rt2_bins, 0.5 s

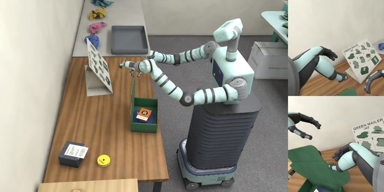R 640 -91 248, 23 88 -41, 97 -24 2, 17, tips 13 24 105, 18 54 106, 3 54 105. L 703 -37 347, 17 -61 -78, -93 16 -33, 58, tips 13 -4 104, 18 -75 105, 3 -75 105. Base. Camera 807 1340 1292, -12 -75 -65, -99 12 4

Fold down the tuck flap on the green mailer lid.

0 136 161 113 130 128 128 208 128 127 128 128 128 128 128 127 128 127 129 104 128 128 128 72 128 128 128 128 128 128 128 128 128 128 128 128
